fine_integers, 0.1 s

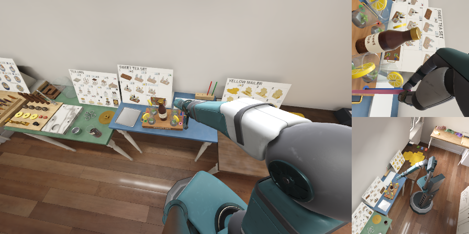R 323 486 227, 48 8 -87, -7 100 5, 0, tips 16 38 124, 16 57 125, 7 45 63. Base. Head 44 57. Camera -10 222 792, 38 38 -84, 70 -71 0
32250,48603,22719,-754,26337,922,0,1560,3808,12439,1617,5650,12547,665,4486,6271,0,0,0,7753,10032

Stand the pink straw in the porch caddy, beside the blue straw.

31470,49434,21798,-962,26391,1065,0,1654,4296,12247,1650,5195,12425,665,4385,6571,2,1,-1,7746,10032
